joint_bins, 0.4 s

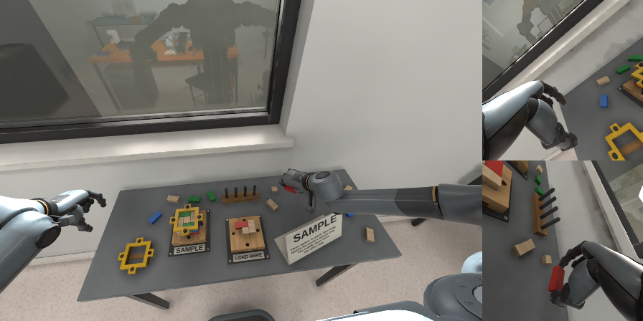R joints 45 77 -91 102 -15 -18 68, 555 -278 880, 32 -25 -91, 70 71 6, 28, tips 16 14 123, 26 73 125, 6 44 66, -13 41 58. L joints -24 60 7 129 43 -59 27, 454 395 997, 0 -1 -100, -100 1 0, 40, tips 17 -7 124, 27 -85 125, 6 -43 75, -13 -41 66. Torso joints 761. Base. Camera 130 -11 1517, 68 -9 -72, -13 -99 0

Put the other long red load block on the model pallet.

133 138 111 177 107 120 115 36 128 128 128 128 128 128 128 129 127 128 129 127 128 128 128 128 128 128 128 108 128 128 128 128 128 128 128 128 128 128 128 128 128 128 128 128
